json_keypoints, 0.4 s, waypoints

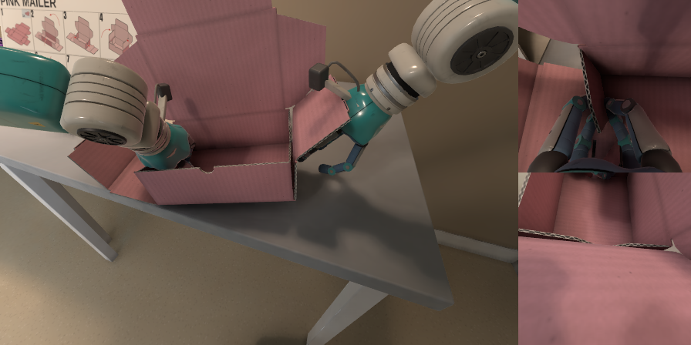R 450 -77 875, 19 52 -83, 76 -62 -21, 54, tips 0 -32 122, 28 0 121, 0 35 122, -35 0 122. L 478 171 821, 57 2 -82, 61 -69 40, 0, tips 0 5 123, 12 0 124, 0 -7 122, -8 0 123. Base. Head 2 44. Camera 156 1 1097, 73 3 -69, 4 -100 0
{"right": {"points": [427.0, -139.2, 974.9, 422.1, -54.3, 882.5, 478.3, -99.8, 867.3], "thumb": [0.0, -32.5, 121.8], "index": [28.2, 0.0, 121.5], "middle": [0.0, 34.8, 122.1], "ring": [-34.8, 0.0, 121.8]}, "left": {"points": [410.6, 169.1, 919.6, 484.5, 164.2, 824.7, 472.4, 178.0, 816.7], "thumb": [0.0, 5.3, 122.6], "index": [11.5, 0.0, 123.8], "middle": [0.0, -7.0, 122.0], "ring": [-8.0, 0.0, 123.1]}, "base": [0.0, 0.0, 0.000], "head": [0.043, 0.760]}

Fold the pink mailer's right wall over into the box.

{"right": {"points": [418.9, -119.2, 969.8, 419.5, -48.1, 865.9, 476.6, -98.2, 859.9], "thumb": [0.0, -34.5, 122.8], "index": [38.7, 0.0, 123.7], "middle": [0.0, 34.8, 122.7], "ring": [-34.9, 0.0, 122.9]}, "left": {"points": [411.8, 164.7, 912.4, 484.7, 160.2, 816.6, 472.5, 174.0, 808.8], "thumb": [0.0, -8.7, 113.5], "index": [-11.9, 0.0, 109.2], "middle": [0.0, 12.1, 109.4], "ring": [13.3, 0.0, 108.8]}, "base": [0.2, 0.0, 0.000]}
